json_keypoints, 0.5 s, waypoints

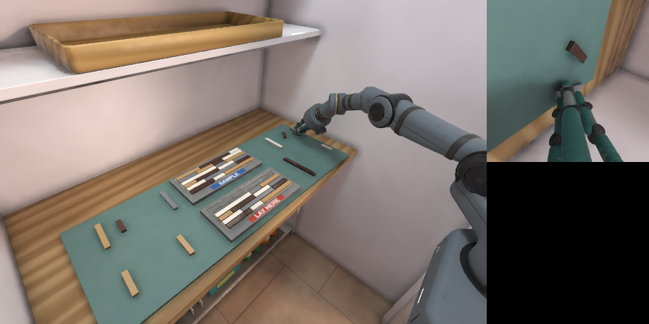R 770 -462 30, 61 -26 -74, 69 65 34, 18. Camera 256 472 612, 54 -58 -61, -71 -70 4
{"arm": {"points": [696.4, -430.0, 118.9, 757.0, -474.0, 23.1, 783.3, -449.2, 36.1]}}

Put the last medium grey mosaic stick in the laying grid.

{"arm": {"points": [607.2, -349.2, 121.2, 668.8, -391.6, 25.9, 691.4, -370.5, 36.8]}}
